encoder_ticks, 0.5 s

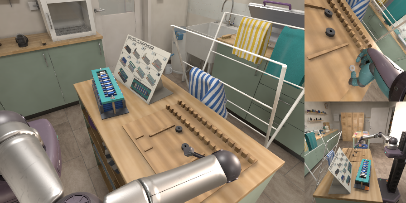R joints 66 86 75 70 -56 47 -44, 630 -226 23, 0 1 -100, 83 56 0, 20, tips 17 22 107, 17 71 108, 6 43 74, -10 40 66, -21 39 59. Torso joints 792. Base. Camera 257 -480 639, 35 72 -59, 90 -44 0
2798,3031,2899,2847,1414,2585,1553,20,17,22,107,17,71,108,6,43,74,-10,40,66,-21,39,59,792,0,0,2048

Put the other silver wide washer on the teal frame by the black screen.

2793,3051,2886,2837,1411,2570,1539,21,17,22,107,17,71,108,6,43,74,-10,40,66,-20,38,59,792,0,0,2048
